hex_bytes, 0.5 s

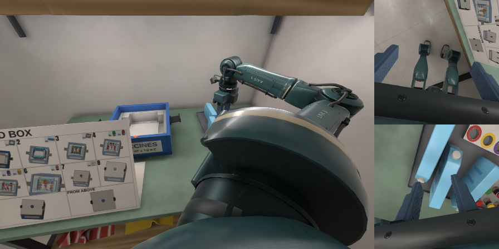R 161 347 521, 2 100 1, 72 -2 70, 44. L -430 121 52, 0 100 0, 51 0 86, 110. Base. Head -59 38. Camera 1311, 0 61 79, 100 0 0

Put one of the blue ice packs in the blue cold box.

7F391F8C37F6807C9D9A6800800800800800800000800800800800800
